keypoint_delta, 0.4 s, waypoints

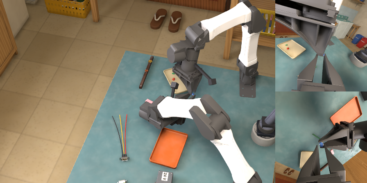R 168 1376 1189, -13 98 -13, -72 -19 -67, 19. L 163 1394 1180, 66 30 68, 72 -2 -69, 19. Camera 1530, -3 76 65, 100 4 0

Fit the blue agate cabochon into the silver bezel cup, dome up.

R501504499502501504496499497 L500502500498503501505504495
